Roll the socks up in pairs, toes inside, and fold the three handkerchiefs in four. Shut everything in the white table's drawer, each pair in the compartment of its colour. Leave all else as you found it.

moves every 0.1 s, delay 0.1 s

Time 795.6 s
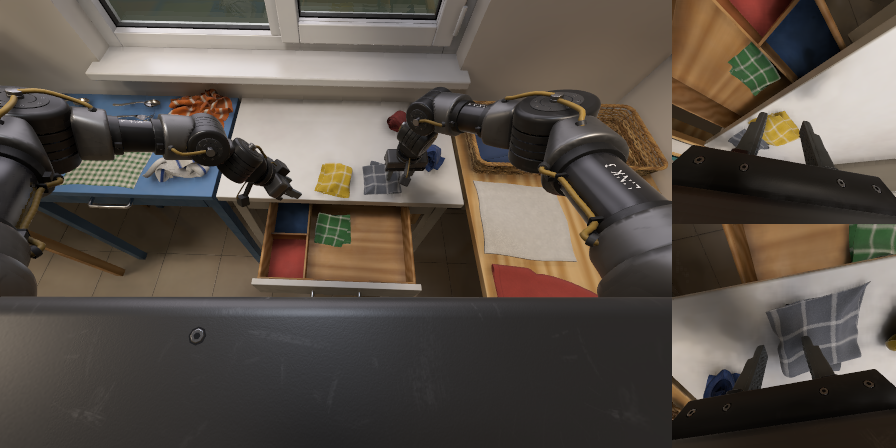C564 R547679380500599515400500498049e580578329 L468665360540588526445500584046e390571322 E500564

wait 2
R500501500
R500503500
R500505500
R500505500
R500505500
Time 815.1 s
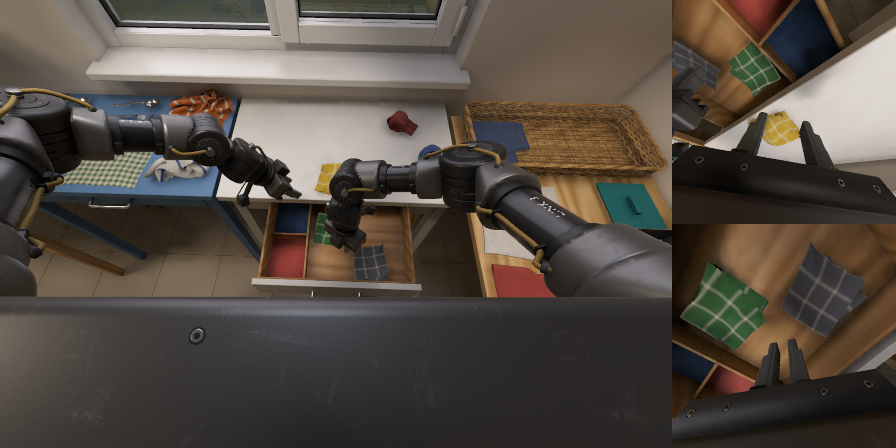C564 R504694326501600494574495433013e557597321 L468665360540588526445500584046e390571322 E500564

R496507504501517499500
R496508504500517499500
R496508504500518499500
R496509505499518499500
R496510504499517499500
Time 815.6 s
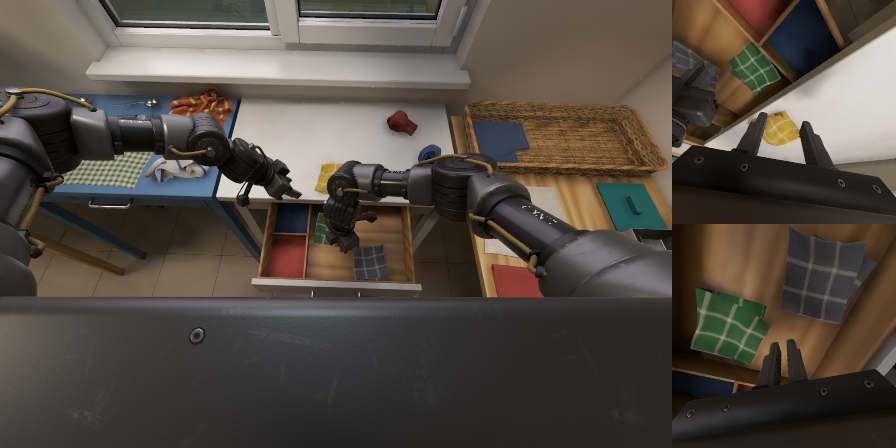C564 R502698328500600494548495413010e554601319 L468665360540588526445500584046e390571322 E500564

R496510504499517499497
R496511504500517499500
R497513505500517499492
R497513505499517499500
R497513504499516499500
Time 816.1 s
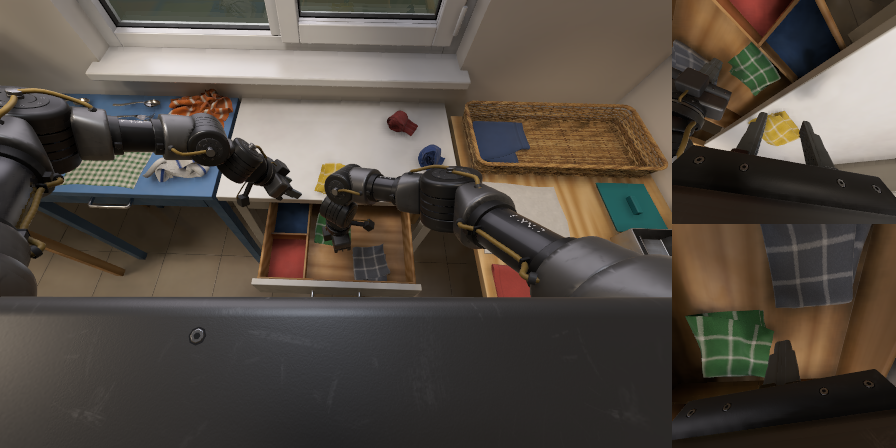C564 R500704330500600493521493403000e548605315 L468665360540588526445500584046e390571322 E500564

R497510504500513499500
R498507503500509499500
R499504501500505500500
hold
hold
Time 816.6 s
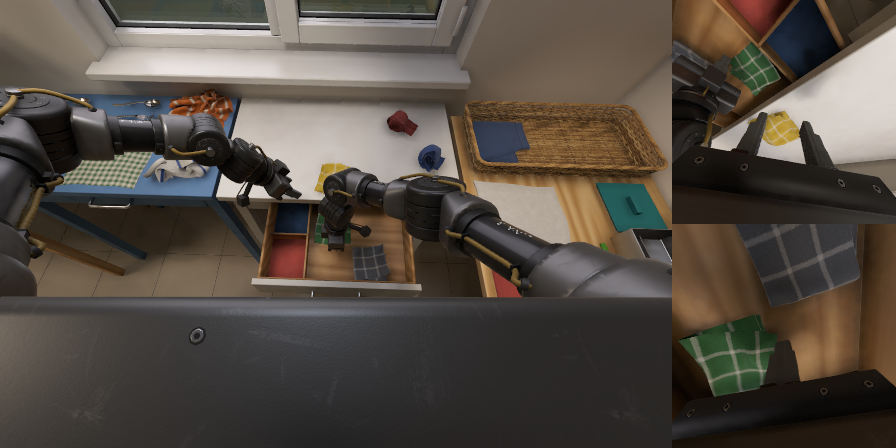C564 R498709332500600491497491400000e542607312 L468665360540588526445500584046e390571322 E500564

hold
R500500501
R501502502
R501503502
R502504502
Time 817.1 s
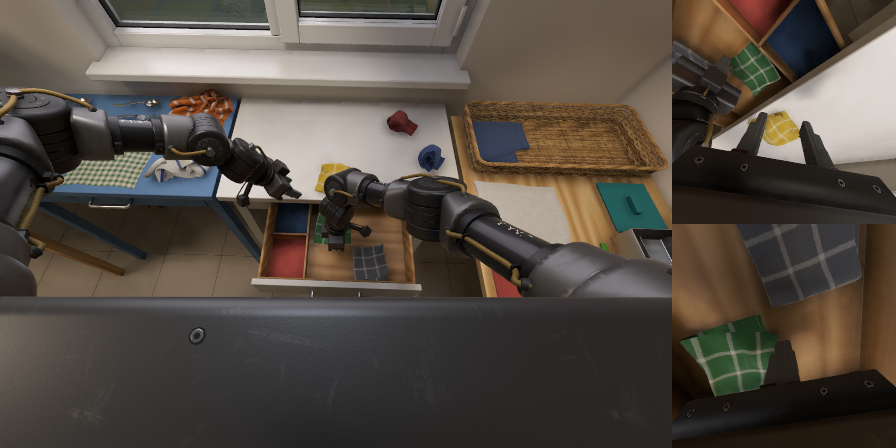C564 R499710332500600491497491400000e542607312 L468665360540588526445500584046e390571322 E500564

R501504503
R501504503
R500503502
R500503501
R501504500
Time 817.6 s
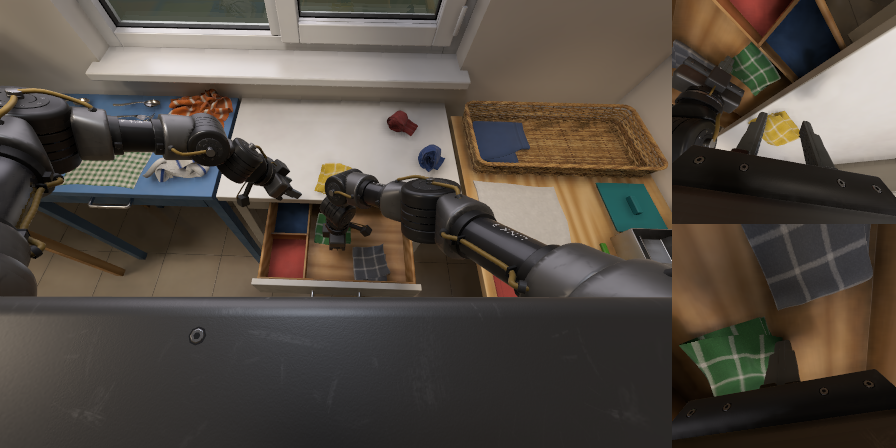C564 R499712334500600491497491400000e540607311 L468665360540588526445500584046e390571322 E500564

R501504500
R500504500
R500504500
R499504500
R500500500
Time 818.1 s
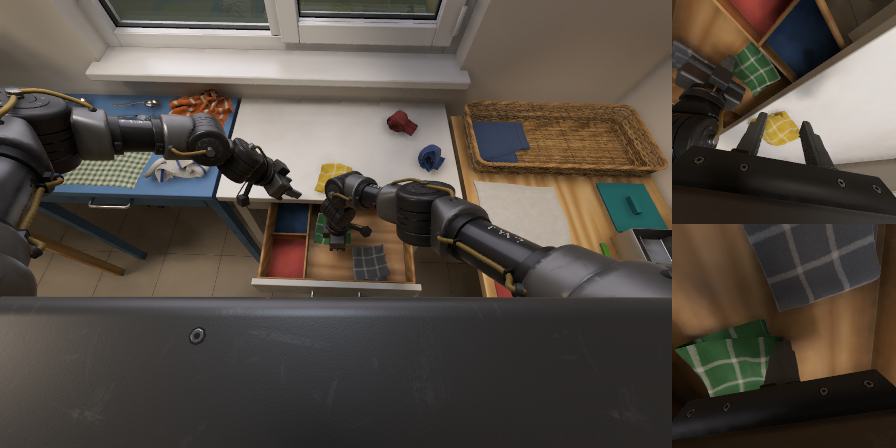C564 R499714334500600491497491400000e537607310 L468665360540588526445500584046e390571322 E500564

hold
hold
hold
hold
hold
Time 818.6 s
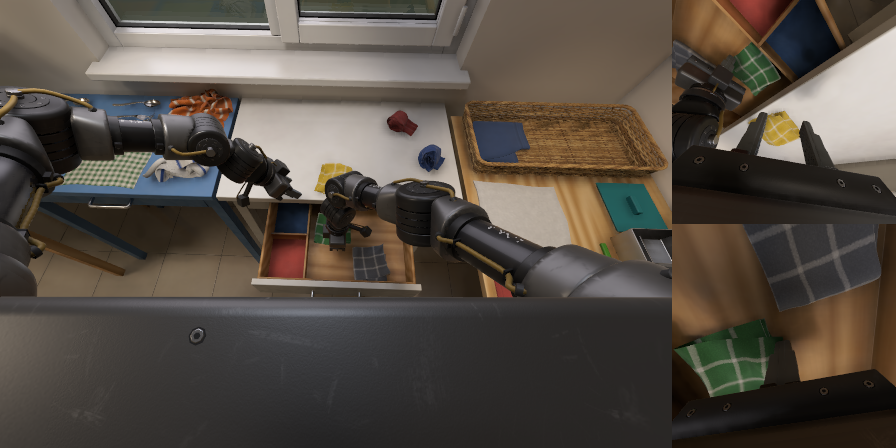C564 R499714334500600491497491400000e537607310 L468665360540588526445500584046e390571322 E500564

R501501500
R503501500
R505501500
R507501500
R508501500
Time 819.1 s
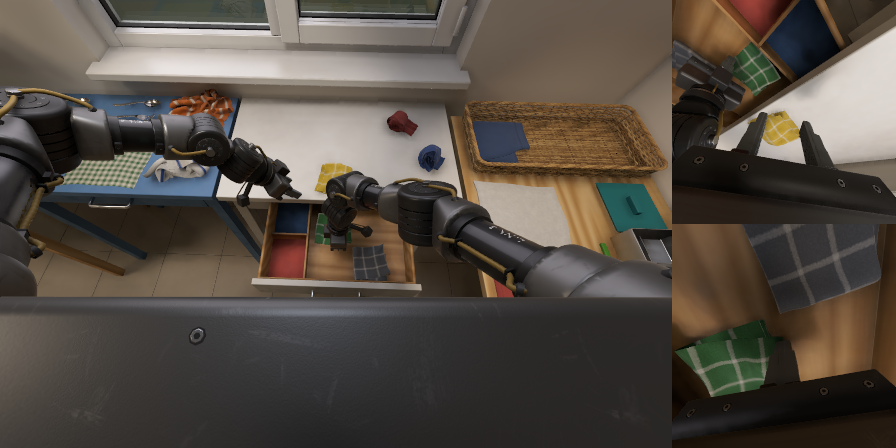C564 R500714334500600491497491400000e539608310 L468665360540588526445500584046e390571322 E500564

R508501501
R507501501
R508501501
R508501501
R508501501
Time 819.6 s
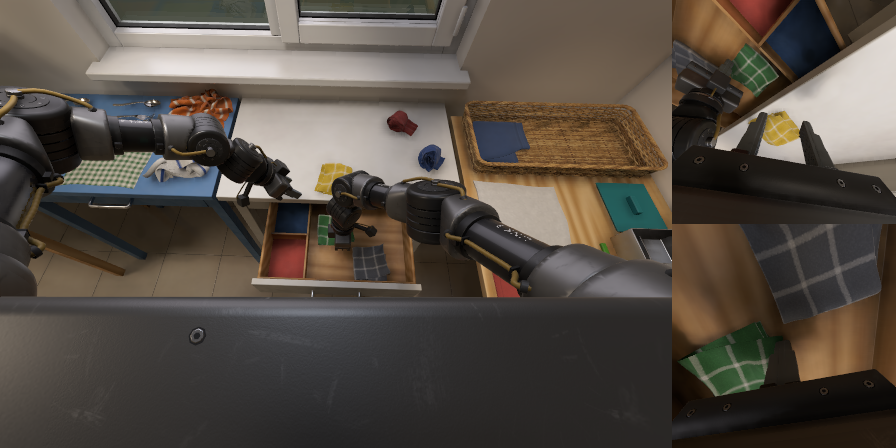C564 R504714334500600491497491400000e543608311 L468665360540588526445500584046e390571322 E500564

R507501501
R505501501
R503501500
hold
hold
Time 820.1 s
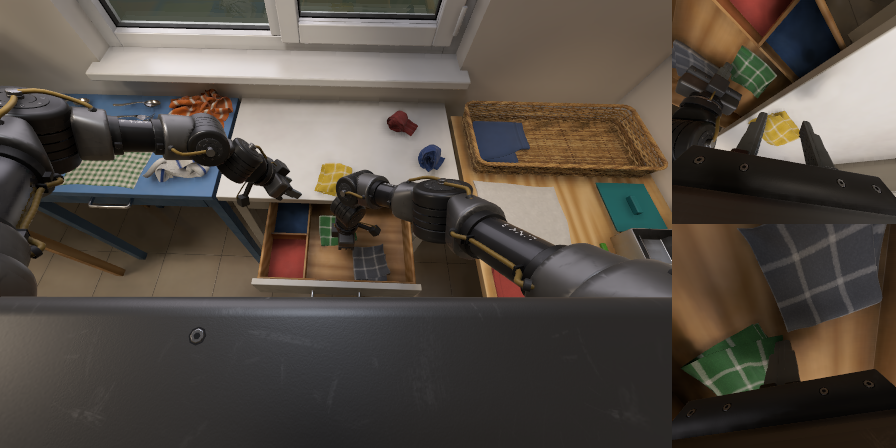C564 R506714335500600491497491400000e546608311 L468665360540588526445500584046e390571322 E500564

hold
R502498501500502500500
R503494501500503500510
R503491502501506499508
R504490502502508499511
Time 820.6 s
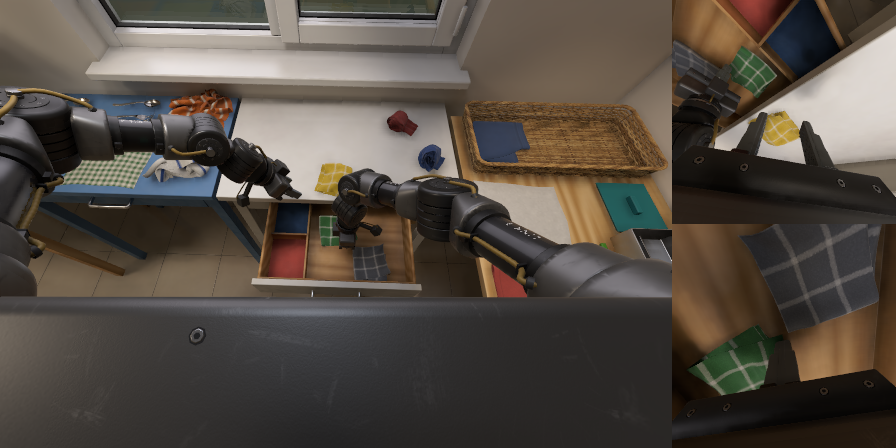C564 R507713335499600492495491400000e548608312 L468665360540588526445500584046e390571322 E500564

R504493503502512500500
R505496503502514500511
R505498502502515500500
R504498502502515500506
R504499502501516500500
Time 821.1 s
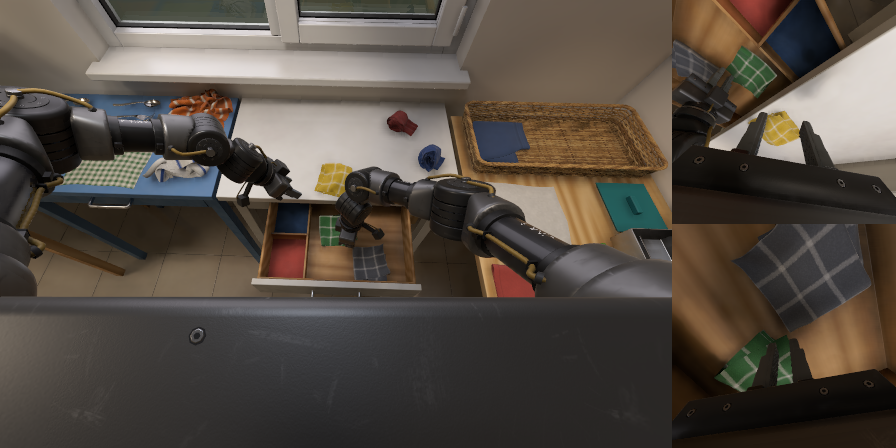C564 R509709336499600496470496405023e555609312 L468665360540588526445500584046e390571322 E500564

R504499502501516500506
R505499502502515500500
R504500502502515500506
R503502502502515500500
R502504502502515500500
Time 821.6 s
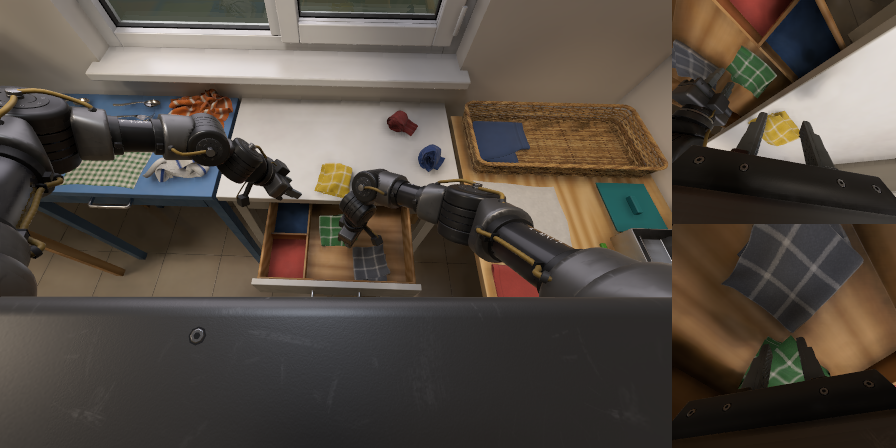C564 R511709338498600499444498417035e560611311 L468665360540588526445500584046e390571322 E500564

R502504502502512501500
R501504501502508501500
hold
R500500500500501500503
hold
